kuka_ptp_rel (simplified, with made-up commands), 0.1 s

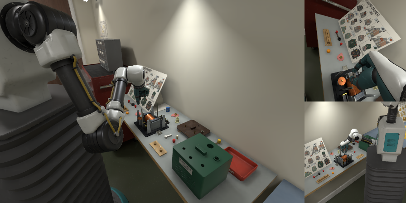R joints -11 22 133 23 -81 10, 368 -252 970, -1 9 -100, 99 14 1, 3, tips 14 34 124, 16 58 126, 6 45 63, -10 43 56, -22 42 51. Torso joints 455. Base. Camera -299 -576 1333, 84 30 -44, 33 -94 -3

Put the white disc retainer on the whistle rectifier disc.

PTP_REL {A1 -0.47, A2 -0.58, A3 -0.91, A4 -0.42, A5 1.13, A6 -0.78}
GRIP(0.0)
